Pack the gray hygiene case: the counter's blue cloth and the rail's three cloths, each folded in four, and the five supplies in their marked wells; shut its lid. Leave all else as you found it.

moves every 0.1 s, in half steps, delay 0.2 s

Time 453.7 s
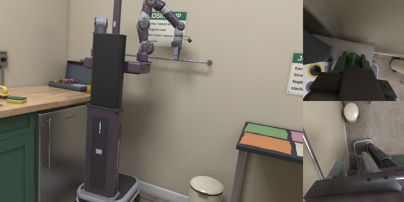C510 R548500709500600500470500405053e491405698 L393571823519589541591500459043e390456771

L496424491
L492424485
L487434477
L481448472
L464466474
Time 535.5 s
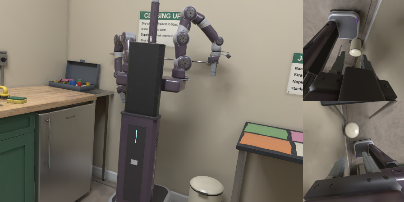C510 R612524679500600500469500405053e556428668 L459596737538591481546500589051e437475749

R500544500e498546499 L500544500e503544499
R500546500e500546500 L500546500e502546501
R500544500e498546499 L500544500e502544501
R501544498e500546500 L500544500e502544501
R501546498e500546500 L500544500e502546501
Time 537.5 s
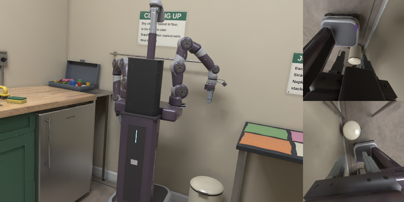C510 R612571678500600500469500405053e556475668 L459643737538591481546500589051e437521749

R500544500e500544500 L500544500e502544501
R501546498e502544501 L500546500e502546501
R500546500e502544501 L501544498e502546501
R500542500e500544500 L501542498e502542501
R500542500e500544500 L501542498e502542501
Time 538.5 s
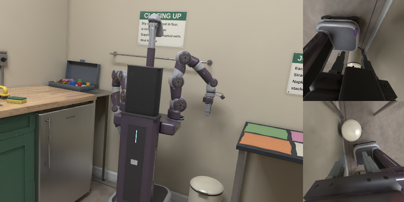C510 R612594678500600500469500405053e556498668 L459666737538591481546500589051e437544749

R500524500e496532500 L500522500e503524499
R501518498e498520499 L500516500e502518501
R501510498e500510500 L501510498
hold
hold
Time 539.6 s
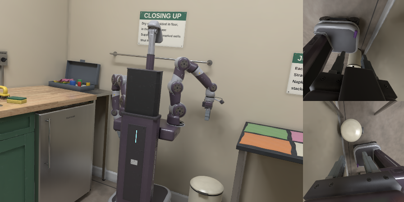C510 R612602678500600500469500405053e555507667 L459673737538591481546500589051e437553749

R500552500e506542501 L501550498e499552502
R501552498e508542502 L500552500e498552504
R501546498e504542500 L500546500e499548502
R500542500e500542500 L500542500e502542501
R500538500e498542499 L500538500e503538499
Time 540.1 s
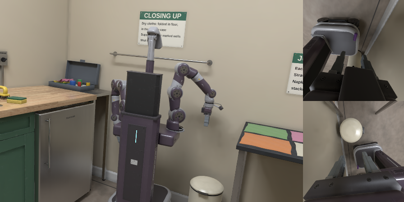C510 R612612678500600500469500405053e556516668 L459684737538590481546500589051e437563749

R500540500e498542499 L500540500e500540500
R501544498e500542500 L500542500e500542500
R501542498e500544500 L499542497e500542500
R500542500e500544500 L500542500e500542500
R500540500e498544499 L500540500e502540501
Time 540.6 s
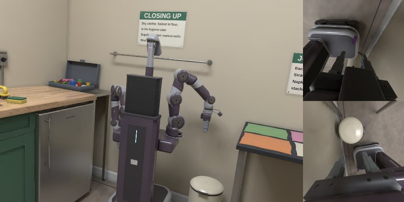C510 R612625678500600500469500405053e556529668 L459696737538591481546500589051e437576749

R500542500e500544500 L500542500e502542501
R501544498e500544500 L500542500e502544501
R500544500e500544500 L500544500e502544501
R500542500e500544500 L500542500e503542499
R500542500e500544500 L500542500e500544500
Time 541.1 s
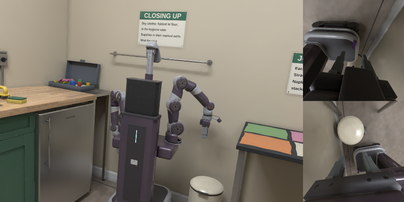C510 R612636678500600500469500405053e556541668 L459708737538591481546500589051e437587749

R501544498e500544500 L500542500e500544500
R501544498e500544500 L501544498e500546500
R500542500e500544500 L500542500e502544501
R500542500e500542500 L500542500e502542501
R500538500e498542499 L500536500e501538498
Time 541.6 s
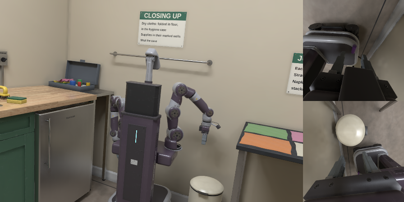C510 R612647678500600500469500405053e556552668 L459719737538591481546500589051e437599749

R500528500e492542498 L500528500e502528496
R500516500e492528498 L498516499e502518496
hold
R501502498 L501502498
hold
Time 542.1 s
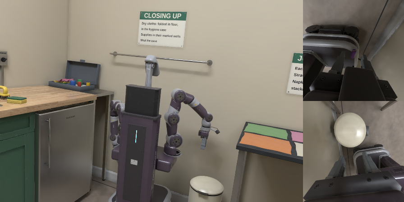C510 R612655679500600500469500405053e555560667 L459726737538591481546500589051e437605748

hold
hold
L508504497
L518508496501500503497
L529514492
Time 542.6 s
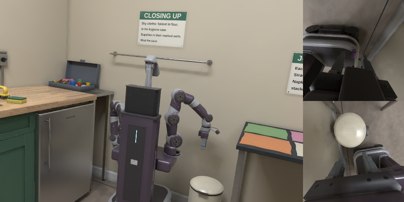C510 R612655678500600500469500405053e555560667 L460727737538590481546500589051e437605748

L537518490501500503500
L541522485501500503500
L540522485503500504500
L539520486503500504500
L539518486503500504500
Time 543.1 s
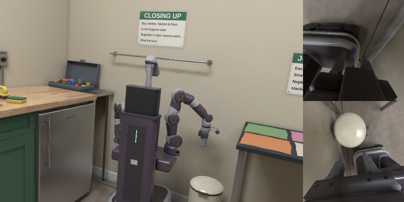C510 R612655678500600500469500405053e555560667 L469732734535592481546501589048e448610748

L532516490
L524512492502500501500
hold
hold
L500498500
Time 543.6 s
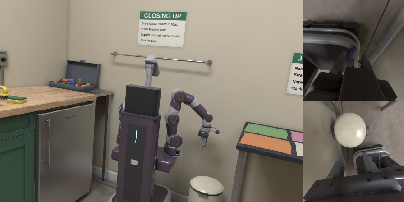C510 R612655678500600500469500405053e555560667 L477736732533593482546500589048e457613745

hold
hold
L500500500
L499502502
hold
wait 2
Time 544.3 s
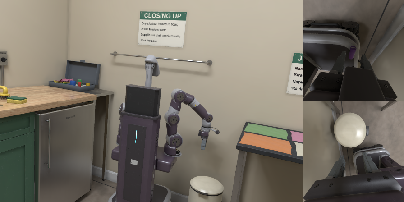C510 R612655678500600500469500405053e555560667 L477736732533593483546500589048e457613745

L503502499499500497500
L507504499497500494500
L511506497493500487500
L513508496490500484500
L516510495491500482500
L517512493491502482500
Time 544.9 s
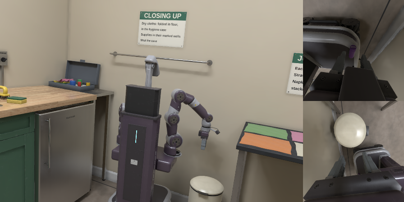C510 R612655678500600500469500405053e555560667 L479737731540589478546501589048e454617748

L515512492491500482500
L515514492491500482500
L514516494492500485500
L515516492492500485500
L516518490492500485500
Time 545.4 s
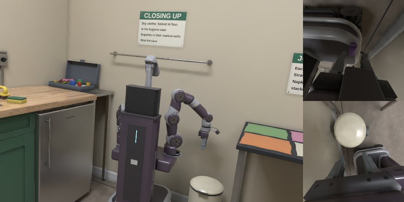C510 R612655678500600500469500405053e555560667 L483741730553580471547500588048e450627753

L515520492494500486500
L513520493496498491500
L509520496497498496500
L506518497
L504514497
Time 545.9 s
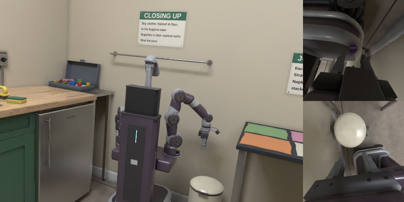C510 R612655678500600500469500405053e555560667 L486746728561572467547500588048e448636755

hold
L500502500
hold
hold
L500500500500500500497
L501502498500500500494
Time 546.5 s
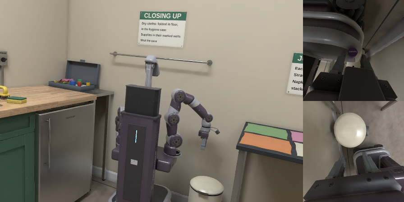C510 R612655678500600500469500405053e555560667 L487749727561572468547500588048e448639755

L502504496
L500506496
Le494508515
Le492508525
Le492506528
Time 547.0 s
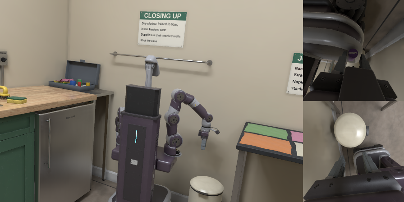C510 R612655678500600500469500405053e555560667 L487750727561572468547500588042e448640756

L501500498e494506524
Le496506516
L501502498
hold
hold
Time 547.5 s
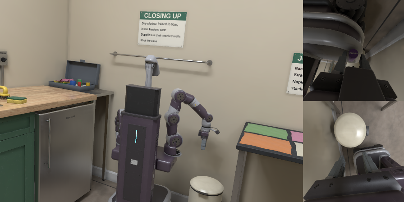C510 R612655678500600500469500405053e555560667 L487750727561572468547500588042e447641761

L500498500500500500494
hold
hold
L500500500500502500494
hold
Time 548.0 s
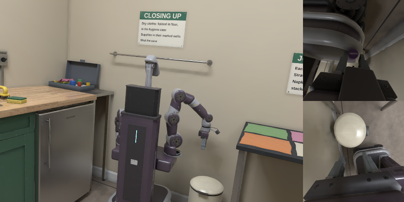C510 R612655678500600500469500405053e555560667 L487750727561572468547500588036e447641761

L500500500500500500494
hold
L500498500500500500494
hold
hold
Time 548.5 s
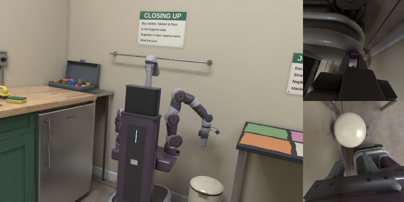C510 R612655678500600500469500405053e555560667 L487750727561572467547501588025e447642761

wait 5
L499498497
hold
hold
hold
L500496500
L500494500
L500490500
L500486500
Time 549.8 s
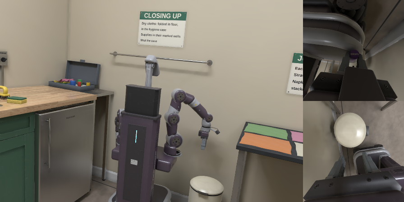C510 R612655678500600500469500405053e555560667 L487750726561572467547500588025e447641761

L500484500
L500484500
L501488498
L500490500
hold
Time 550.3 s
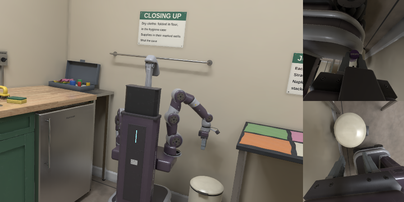C510 R612655678500600500469500405053e555560667 L487746726561572467547501588025e447637761

hold
hold
L495490502502500501500
L487480504504500505500
L477470509504498509500
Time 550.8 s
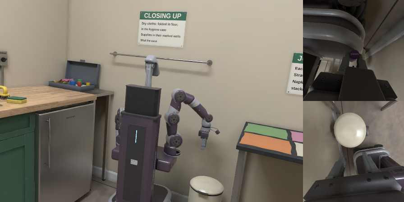C510 R612655678500600500469500405053e555560667 L487745726561572467547500588025e446636761

L471464512505498512500
L465462516507500513500
L463464515506500514500
L462468516508500515500
L460470515509502518500
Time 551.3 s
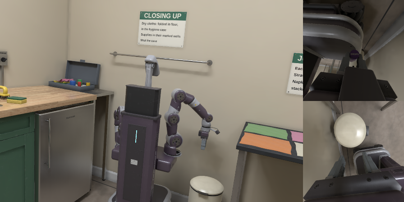C510 R612655678500600500469500405053e555560667 L480737729554579472546500589025e443622758

L458470516509502518500
L455472517507500517500
L453474516508500515500
L454476514508500515500
L461480514506500514500
